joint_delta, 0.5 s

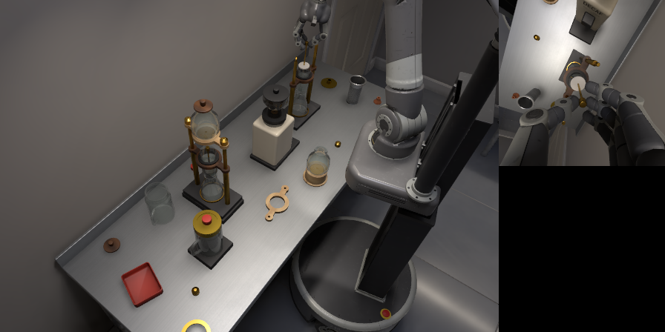R joints 40 18 -3 97 -13 72 -78, 476 -357 1168, 10 2 -99, 98 19 11, 10, tips 0 -17 175, 30 14 178, 0 17 178, -30 13 177. Torso joints 832. Base. Camera 123 1011 2064, 26 -59 -77, -91 -41 1

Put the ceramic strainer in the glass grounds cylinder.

R507502500515514479495490t500502499i500501500m500496499r500500500
